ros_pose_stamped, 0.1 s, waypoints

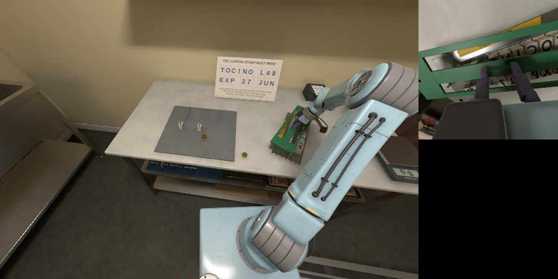R 541 -283 897, 17 20 -96, 74 -67 0, 35. Base. Camera 16 182 1450, 63 -2 -78, -4 -100 0
pose: {position: {x: 0.5414, y: -0.2828, z: 0.8966}, orientation: {x: -0.905, y: -0.404, z: -0.121, w: 0.056}}
gripper: {position: 0.0351}
base: {forward: 0.0000, left: 0.0000, turn_left: 0.000}

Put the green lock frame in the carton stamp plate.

pose: {position: {x: 0.5324, y: -0.3085, z: 0.8886}, orientation: {x: -0.884, y: -0.447, z: -0.121, w: 0.060}}
gripper: {position: 0.0000}
base: {forward: -0.0001, left: -0.0001, turn_left: 0.000}
